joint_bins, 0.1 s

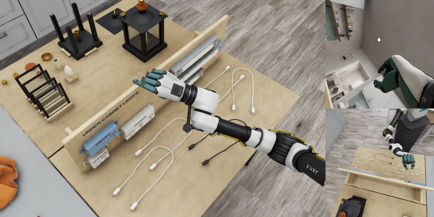R joints 15 44 96 12 5 -1, 602 -445 410, 97 -22 -13, 23 50 84, 12, tips 15 27 124, 16 66 125, 6 43 75, -10 40 66, -21 39 60. Torso joints 428. Base. Camera 401 68 1058, 14 -55 -82, -97 -24 0

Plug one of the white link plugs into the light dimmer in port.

129 122 122 140 120 146 34 128 128 128 128 128 128 128 128 128 128 128 128 128 128 128 128 128 128 128
